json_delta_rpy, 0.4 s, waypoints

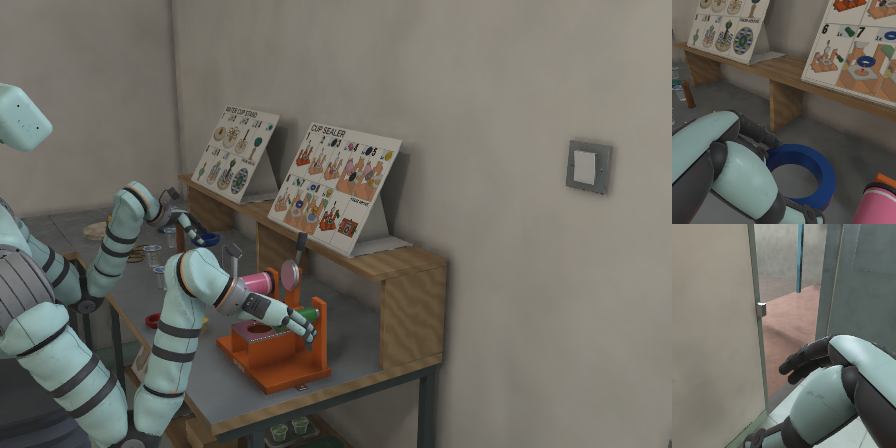R 493 -352 252, 66 24 -71, 34 -94 1, 62, tips 12 2 104, 17 76 106, 3 76 106. L 542 202 267, 62 -36 -69, -49 -87 0, 44, tips 12 -2 105, 12 -81 106, 5 -38 52. Base. Camera 2 -1274 731, 51 82 -27, 85 -53 0

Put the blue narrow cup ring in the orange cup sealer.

{"right": {"position": {"x": -0.9, "y": -0.4, "z": -0.3}, "rotation": {"roll": 0.1, "pitch": -0.6, "yaw": -0.4}, "thumb": {"thumb_x": 0.1, "thumb_y": 0.1, "thumb_z": -0.1}, "index": {"index_x": 0.2, "index_y": 0.0, "index_z": -0.1}, "middle": {"middle_x": 0.0, "middle_y": 0.3, "middle_z": -0.1}}, "left": {"position": {"x": -1.3, "y": -0.1, "z": 0.7}, "grip": 0.36, "thumb": {"thumb_x": 0.2, "thumb_y": -13.9, "thumb_z": 0.0}, "index": {"index_x": 1.1, "index_y": 14.4, "index_z": 1.0}, "middle": {"middle_x": 0.0, "middle_y": 1.0, "middle_z": 0.8}}, "base": {"forward": -0.5, "left": -107.1, "turn_left": 0.2}}
